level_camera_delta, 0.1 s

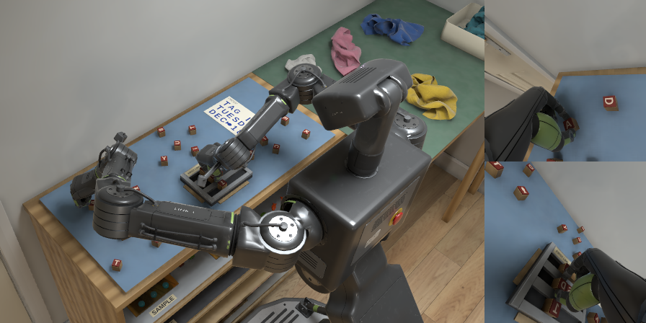R -18 1151 1024, 16 97 18, -72 -1 70, 7, tips 16 31 124, 16 60 125, 7 45 62, -10 43 56, -22 42 51. L -346 1163 919, 0 100 1, 100 0 0, 7, tips 15 -29 124, 16 -59 125, 7 -44 72, -10 -41 64, -21 -39 58. Base. Camera 1203, 4 73 68, 100 -6 0

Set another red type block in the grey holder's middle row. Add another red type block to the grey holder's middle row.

R500500500500500500493t500511497i501489496m500500500r499499500l500500500 L500500500500500500493t501485496i502514495m500500497r500500497l501499497 B500500500
